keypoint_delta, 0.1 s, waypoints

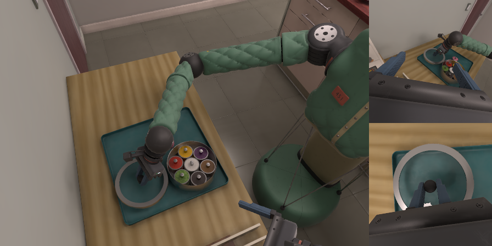R -160 876 369, -37 89 -24, -55 0 83, 26. L 107 610 138, -82 33 46, 50 3 87, 110. Camera 950, 0 82 57, 100 1 0

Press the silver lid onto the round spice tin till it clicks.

R512438505491500510508500486 L500500500500500500500500500
